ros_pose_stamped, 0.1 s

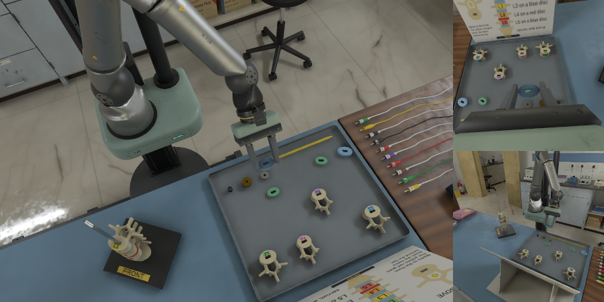R 404 298 161, 64 0 -77, 0 -100 0, 44. Base. Camera 732 115 904, -47 12 -87, 37 92 -7
pose: {position: {x: 0.4036, y: 0.2985, z: 0.1608}, orientation: {x: -0.940, y: 0.001, z: -0.342, w: 0.001}}
gripper: {position: 0.0444}
base: {forward: 0.0000, left: 0.0000, turn_left: 0.000}

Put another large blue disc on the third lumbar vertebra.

pose: {position: {x: 0.4118, y: 0.2539, z: 0.1919}, orientation: {x: -0.940, y: 0.038, z: -0.340, w: -0.013}}
gripper: {position: 0.0345}
base: {forward: 0.0000, left: -0.0001, turn_left: 0.000}
